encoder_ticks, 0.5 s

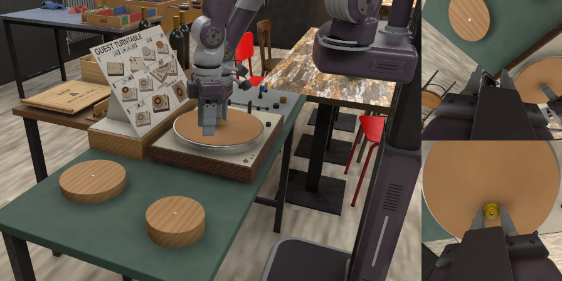R joints -45 67 18 63 -1 32 45, 403 149 107, 0 -1 -100, 0 -100 1, 36. L joints 41 33 27 101 0 18 -6, 336 429 213, 0 0 -100, 57 -82 0, 43. Torso joints 886. Base. Camera 17 1214 608, 32 -83 -46, -93 -37 2
1540,2809,2257,2764,2041,2411,2561,36,2514,2426,2356,3197,2049,2257,1978,43,886,0,0,2048

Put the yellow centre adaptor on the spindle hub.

1539,2818,2256,2756,2039,2409,2563,49,2514,2427,2356,3197,2049,2258,1978,43,886,0,0,2048
